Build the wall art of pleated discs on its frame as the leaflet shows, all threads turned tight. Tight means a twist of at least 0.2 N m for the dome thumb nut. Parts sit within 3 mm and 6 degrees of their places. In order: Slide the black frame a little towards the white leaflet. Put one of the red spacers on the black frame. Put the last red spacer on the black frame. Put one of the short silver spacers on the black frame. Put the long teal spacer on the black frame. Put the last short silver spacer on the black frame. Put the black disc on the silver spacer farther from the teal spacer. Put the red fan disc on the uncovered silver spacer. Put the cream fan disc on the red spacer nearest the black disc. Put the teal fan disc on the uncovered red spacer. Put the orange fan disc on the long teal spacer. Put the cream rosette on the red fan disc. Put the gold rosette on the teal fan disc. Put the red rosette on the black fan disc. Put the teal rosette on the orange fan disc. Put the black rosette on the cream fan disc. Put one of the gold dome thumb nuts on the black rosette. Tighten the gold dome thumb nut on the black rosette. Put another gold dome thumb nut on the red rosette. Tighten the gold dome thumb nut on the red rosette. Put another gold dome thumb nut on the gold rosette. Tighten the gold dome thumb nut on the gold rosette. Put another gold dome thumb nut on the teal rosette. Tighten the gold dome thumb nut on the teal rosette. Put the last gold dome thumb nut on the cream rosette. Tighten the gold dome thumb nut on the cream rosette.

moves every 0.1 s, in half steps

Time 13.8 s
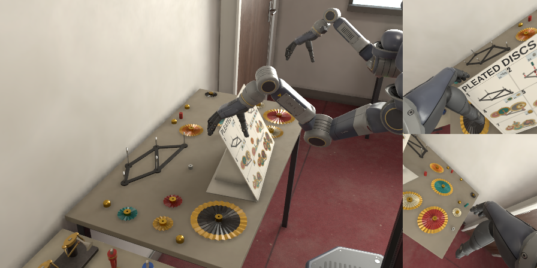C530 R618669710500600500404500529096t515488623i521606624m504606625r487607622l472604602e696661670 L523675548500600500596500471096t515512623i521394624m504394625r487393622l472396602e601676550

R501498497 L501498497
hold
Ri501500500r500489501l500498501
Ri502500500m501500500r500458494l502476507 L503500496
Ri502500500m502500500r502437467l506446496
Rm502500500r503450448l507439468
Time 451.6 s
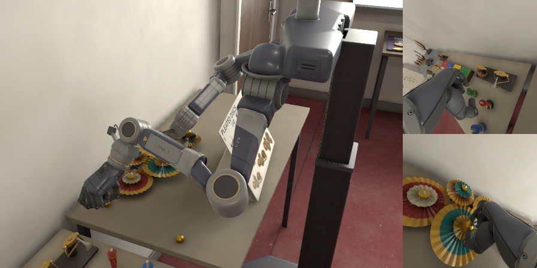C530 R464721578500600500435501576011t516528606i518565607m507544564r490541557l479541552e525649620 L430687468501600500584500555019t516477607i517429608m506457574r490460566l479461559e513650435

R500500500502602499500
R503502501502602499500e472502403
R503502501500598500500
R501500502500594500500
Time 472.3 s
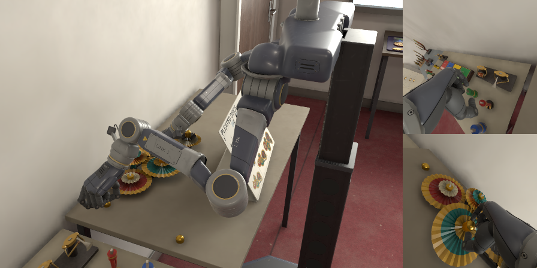C530 R462722578501600501401501511019t516523606i517570607m506543571r490540561l478539555e535647635 L430687468501600500584499555019t516477607i517429608m506457574r490460566l479461559e514650435

R500498500497414499500r500500502
R499498503497430499500m500500502r500500502l501500502
R495496503498460501500r500500502
Rr500500502l500500502
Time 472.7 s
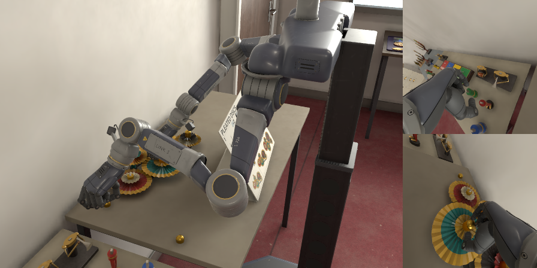C530 R462722578501600500407501463019t516523606i517570607m506543574r490540564l479539557e533634640 L430687468501600500584499555019t516477607i517429608m506457574r490460566l479461559e514650435

Rr500500502l500500502
hold
Rt501505500i501495500
R503496501500502500500t501510500i501491500
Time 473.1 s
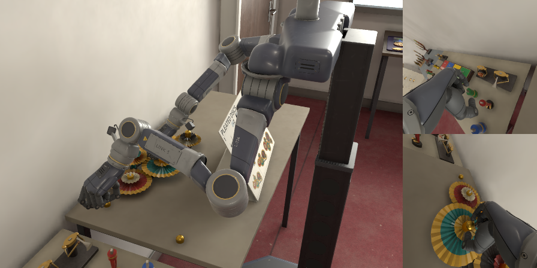C530 R462722578501600500408501461015t517526606i517568607m506543574r490540566l478539559e533634640 L430687468501600500584499555019t516477607i517429608m506457574r490460566l479461559e514650435

R503496501500504500500t500502499i500498499m500500499
R503498501500506500500t500503498i500498498m500500497r500500497l501500498
R503498501500506500500t501506497i501495497
R503498501498506501500m500500497r500500497l501500497e499502498
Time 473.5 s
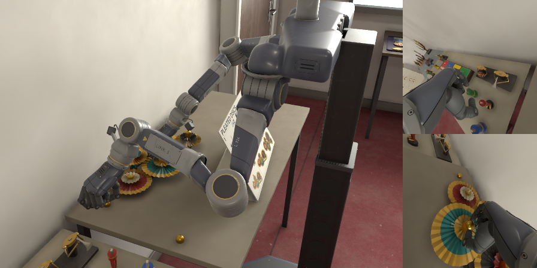C530 R462721578501600500406501465011t517528606i518565606m506543571r490540563l479539557e533635640 L430687468501600500584499555019t516477607i517429608m506457574r490460566l479461559e514650435

R503498501500514500500t501507498i501494498m500500497r500500497l501500497
R504500499502546499500i501493498m500500497
R504500499500578500500t501507498m500500497r500500497l500500498e515574471
R504498502499596503500m500500497r500500497l500500498
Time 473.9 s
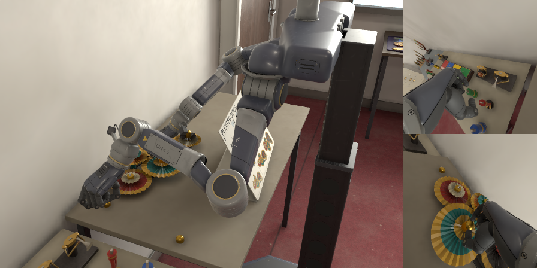C530 R462721578501600499400501506011t517528606i518565607m506543568r490540560l479539554e536644637 L430687468501600500584499555019t516477607i517429608m506457574r490460566l479461559e514650435

R503500501501602502500m500500497l500500498e479556432
R503500501502602499500t501508497m500500497r500501497l500501498
R503500501502602499500e461528411
R503500501503602501500m500501498l500501499
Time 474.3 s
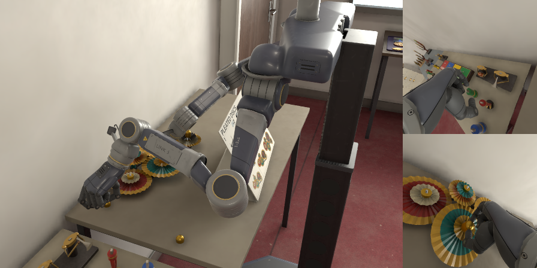C530 R463721578501600499433501574011t516528606i518565607m506544564r490541557l479540552e530654621 L430687468501600500584500555019t516477607i517429608m506457574r490460566l479461559e513650435

R503500501503602501500e459506402
R503500501500602500500t502508497m500501499r499501499l500501499
R503500501500600500500
R501500502502594499500
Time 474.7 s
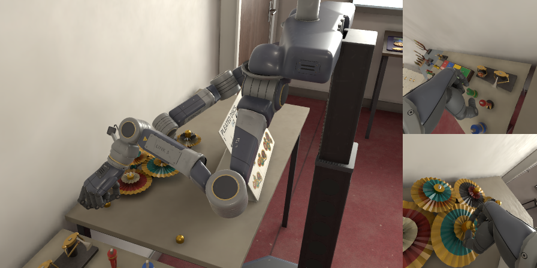C530 R463721577500600500501500600012t516528606i518565607m506545563r490542556l478541551e523655601 L430687468501600500584500555019t516477607i517429608m506457574r490460566l479461559e513650435

R501500502502588499500r500502499l500501500
R501500502500560500500
R502500503500526500500
R502500503
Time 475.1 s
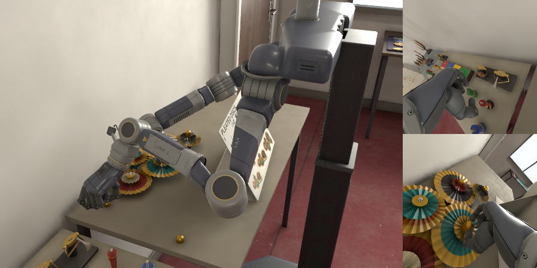C530 R463721577500600501536499593012t516528606i518565607m506545563r490543556l478542551e519650587 L430687468501600500584499555019t516477607i517429608m506457574r490460566l479461559e513650435

hold
hold
Re494488502
hold
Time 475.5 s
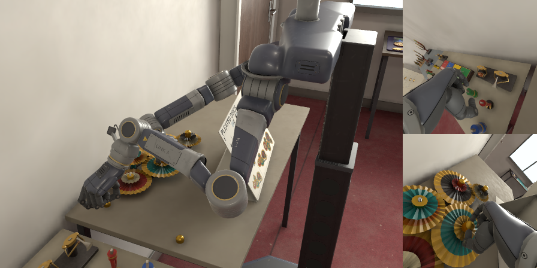C530 R463721577500600501536499593012t517528606i518565607m506545563r490543556l478542551e518649588 L430687468501600500584499555019t516477607i517429608m506457574r490460566l479461559e513650435

R502500503e492484503
Re494486502
hold
hold
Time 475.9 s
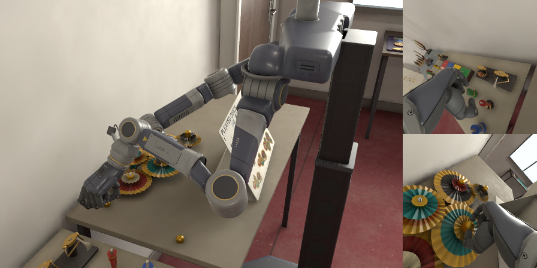C530 R463721577500600501536499593012t517528606i518565607m506545563r490543556l478542551e517647588 L430687468501600500584499555019t516477607i517429608m506457574r490460566l479461559e513650435

R502500503497498499500t501505498i501496498
R502500503499490498500t500501500i500499500
R501500504500460500500t500499500i500501500
R502500506498430501500t500497500i500503500
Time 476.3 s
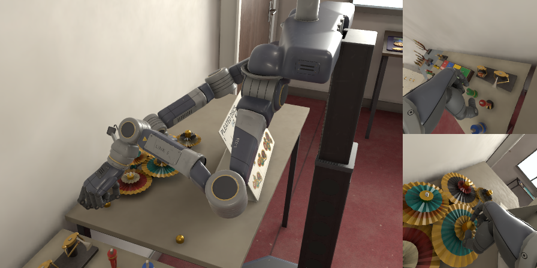C530 R462721577500600500516500599013t517527607i517566608m506545563r490543556l478542551e518649593 L430687468501600500584499555019t516477607i517429608m506457574r490460566l479461559e513650435

R503500505498412501500t499496500i499504499e522514588
R503500505500402500500t499496501
R502500503500398500500t499497500i500502500e528498594
R501500502500398500500
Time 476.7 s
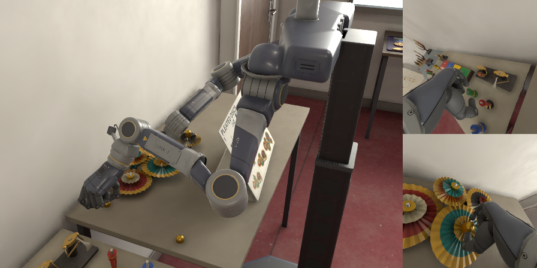C530 R462722578500600500445500584020t516523607i517570607m506545563r490543556l478542551e523651613 L430687468501600500584499555019t516477607i517429608m506457574r490460566l479461559e513650435

R500500500500396500500t500500499m500500501e532478592
R500498500498396501500m500499505r500499502l500500503
R501498502498398501500m500500506r500498506l501498505e532460582
R501498502498398501500m500500506r500498504l501497506
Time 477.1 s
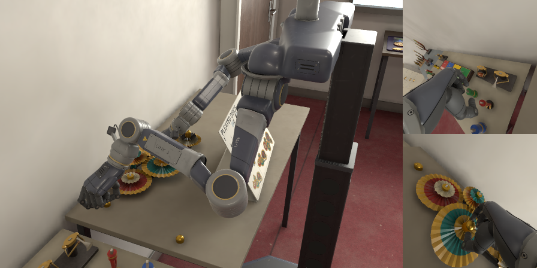C530 R462722578500600500402500520019t517523606i517570607m506544568r490542560l478541555e531645632 L430687468501600500584499555019t516477607i517429608m506457574r490460566l479461559e514650435

R500498500500406500500i499501500m500500506r500498506l501499503e509440549
R500498500499418498500m500499505r500499505l500500502
R497498499497428499500l500500502e470414505
R494496502497454502500l501499502
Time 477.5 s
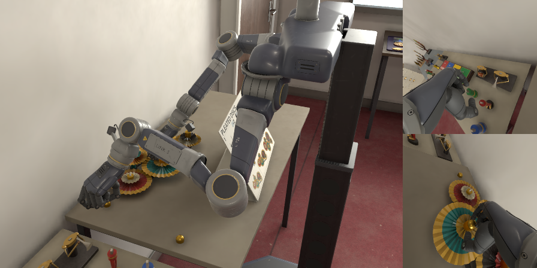C530 R462722578501600501408501461019t517523606i517571607m506543574r490540565l478540558e529630639 L430687468501600500584500555019t516477607i517429608m506457574r490460566l479461559e513650435

Rr500500501l501500501
Rl501500501
Rl500500501
Rt500502500i500498500
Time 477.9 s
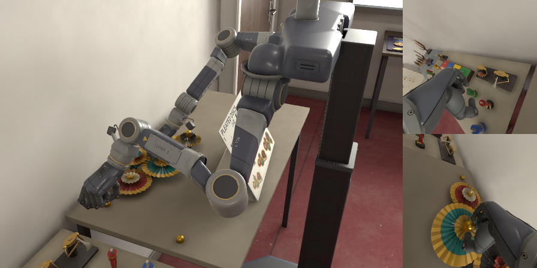C530 R462722578500600500409500459019t517523606i517571607m506543574r490540566l479539559e528626638 L430687468501600500584499555019t516477607i517429608m506457574r490460566l479461559e514650435

R503496501500502500500t501511500i501490500
R503496501500504500500t500502500i500499500
R503496501500506500500t500499500i500499500
R503498501500506500500t500499499i500498499
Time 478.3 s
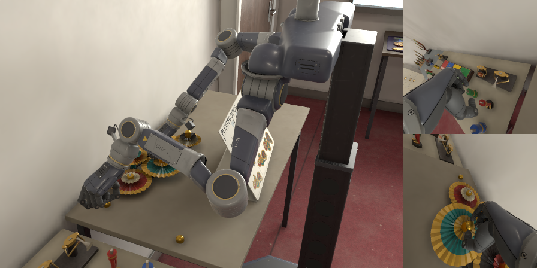C530 R462721578500600500408500462015t517526606i517567607m506543574r490540566l479539560e529627639 L430687468501600500584499555019t516477607i517429608m506457574r490460566l479461559e514650435

R503500501500504500500t501503498i501494498m500500498r500500498l500500498
R503500501500506500500t501507497i501492497m500500497r500500497l501500497
R504500499500534500500t501506498m500500497
R506500501500568500500t500507499i501493498m500500497r500500497l501501497e525580491
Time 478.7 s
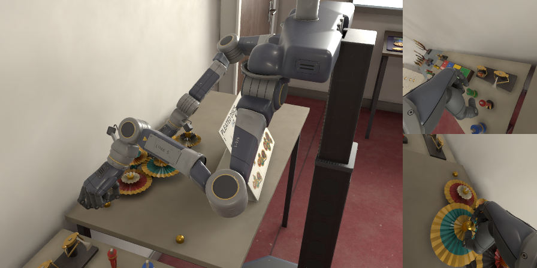C530 R462722578501600500402501480011t517528605i518564607m507543571r490540563l479539557e531633639 L430687468501600500584499555019t516477607i517429608m506457574r490460566l479461559e514650435

R506498501500590500500m500500497r500500497e510578467
R504500499501598502500t501506498m500500497l500500498e488566446
R503500501501602502500m500500497r500500497l500500498
R503500501500602500500e468540418
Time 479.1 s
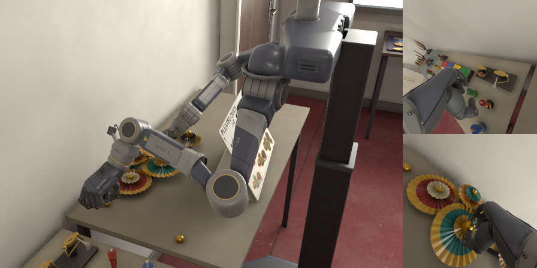C530 R462721578500600499409501542011t516528606i518564608m507543567r490540560l479540554e530647629 L430687468501600500584500555019t516477607i517429608m506457574r490460566l479461559e513651435

R503502501502602499500m500500497r500501497l500501498
R503502501503602501500e462518403
R503502501503602501500
R502502499500602500500m500501498r500501499l500501498
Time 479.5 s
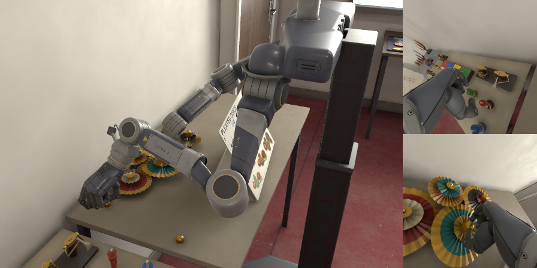C530 R463721578500600500464500593011t516528606i518564608m507543565r490541557l478541552e523652610 L430687468501600500584500555019t516477607i517429608m506457574r490460566l479461559e513650435

R500502500500598500500
R500502500500594500500e471476404
R501502502500574500500m500501499r499501499
R501502502500538500500
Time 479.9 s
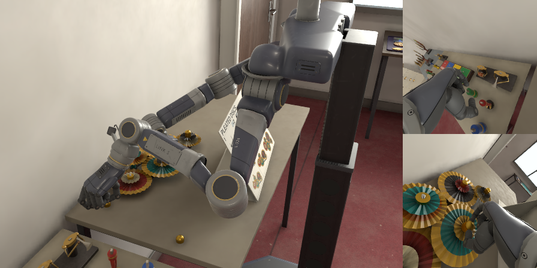C530 R463721577500600500532500595012t516528606i518565608m507545563r490542556l478542551e518649591 L430687468501600500584499555019t516477607i517429608m506457574r490460566l479461559e513651435

hold
hold
hold
R503498501
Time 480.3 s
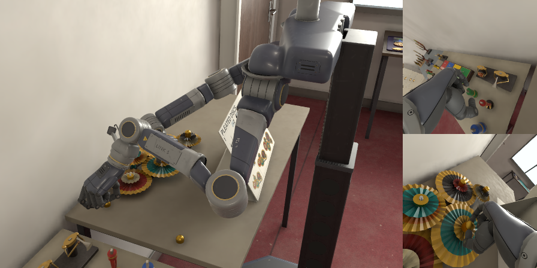C530 R463721577500600500534500594012t516528606i518565607m507545562r490542556l478542551e517648589 L430687468501600500584500555019t516477607i517429608m506457574r490460566l479461559e513650435

hold
hold
hold
R503498501
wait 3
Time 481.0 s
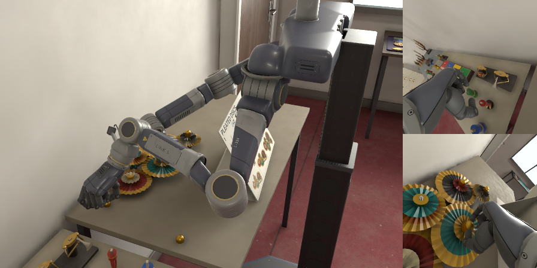C530 R463721577500600500534500594012t517528606i518565608m507545562r490542556l478542551e517648590 L430687468501600500584499555019t516477607i517429608m506457574r490460566l479461559e513650435

R502500503500498500500t501504498i501494497
R501502504500490500500t500501499i500498499
R499502506500460500500t500499500i500501500
R500502507500428500500t500497500i500502500
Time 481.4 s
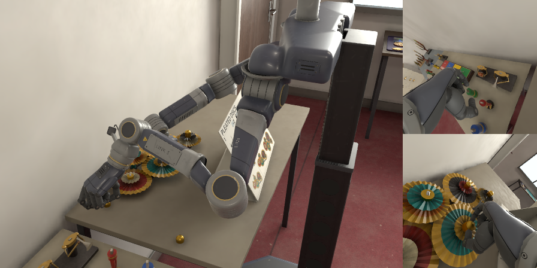C530 R463721577500600500520500598013t517528606i517566608m507545562r490542556l478542551e518650593 L430687468501600500584499555019t516477607i517429608m506457574r490460566l479461559e513650435

R503502508500408500500t500496500i500503500e523516590
R503502505500400500500t499496500i499504500e527506595
R504500502500398500500t499497500
R504498502500398500500t499498500e533490593
